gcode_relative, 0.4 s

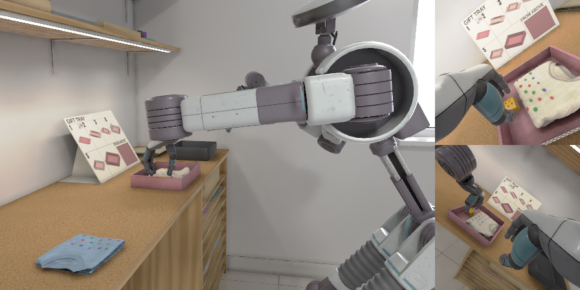R 519 -525 212, 14 2 -99, 98 10 14, 45, tips 21 25 153, 30 91 155, 6 91 155. L 725 -285 63, 0 0 -100, -100 8 0, 48, tips 21 -23 153, 30 -92 155, 6 -92 155. Base. Camera 281 1144 428, 15 -97 -17, -99 -15 0

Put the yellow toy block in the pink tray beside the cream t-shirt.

T1 G91 G1 X0.0 Y0.0 Z0.0 A0.0 B0.0 C0.0 S45.6
T2 G91 G1 X-6.0 Y6.5 Z50.9 A0.0 B0.0 C0.0 S48.8
